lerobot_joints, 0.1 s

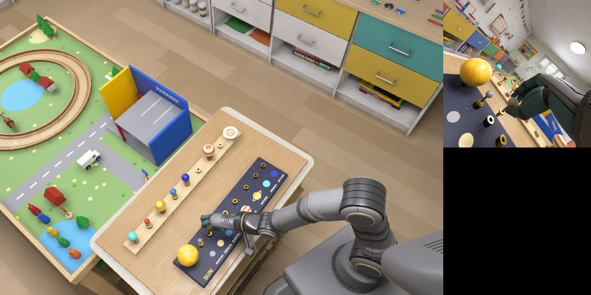R joints -31 14 10 137 0 -37 -3, 398 311 869, 36 32 -88, 66 58 48, 16, tips 13 25 104, 17 54 105, 4 53 105. Torso joints 473. Base. Camera 17 453 1970, 47 -25 -85, -53 -85 -4
{"j1.pos": -31.3, "j2.pos": 14.3, "j3.pos": 9.5, "j4.pos": 137.1, "j5.pos": 0.3, "j6.pos": -36.8, "j7.pos": -2.7, "grip.pos": 20, "thumb_x.pos": 13.1, "thumb_y.pos": 24.7, "thumb_z.pos": 104.4, "index_x.pos": 17.4, "index_y.pos": 53.6, "index_z.pos": 105.0, "middle_x.pos": 3.8, "middle_y.pos": 53.0, "middle_z.pos": 105.4, "t1.pos": 473.4, "forward.pos": 0.0, "left.pos": 0.0, "turn_left.pos": 0.0}

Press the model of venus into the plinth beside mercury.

{"j1.pos": -31.2, "j2.pos": 16.1, "j3.pos": 9.5, "j4.pos": 137.1, "j5.pos": -0.3, "j6.pos": -38.5, "j7.pos": -2.7, "grip.pos": 1, "thumb_x.pos": 13.1, "thumb_y.pos": 32.7, "thumb_z.pos": 102.4, "index_x.pos": 16.9, "index_y.pos": 49.4, "index_z.pos": 103.8, "middle_x.pos": 3.8, "middle_y.pos": 48.9, "middle_z.pos": 104.3, "t1.pos": 473.4, "forward.pos": -0.1, "left.pos": 0.1, "turn_left.pos": 0.0}
